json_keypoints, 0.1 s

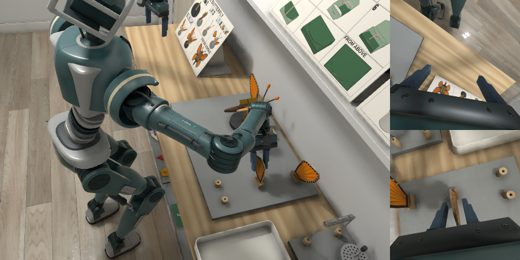R 373 -510 87, -17 -45 -88, -94 35 0, 34. L 380 182 280, 0 0 -100, 0 100 0, 110. Base. Camera -310 -868 1003, 47 50 -73, 79 -61 10
{"right": {"points": [393.1, -456.5, 192.6, 398.5, -519.7, 87.2, 347.6, -500.8, 87.2]}, "left": {"points": [379.3, 181.9, 399.9, 379.7, 246.9, 279.9, 379.9, 116.9, 279.9]}, "base": [0.0, 0.0, 0.000]}

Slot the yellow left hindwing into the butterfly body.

{"right": {"points": [392.8, -456.6, 178.7, 398.5, -519.7, 73.2, 347.6, -500.8, 73.2]}}
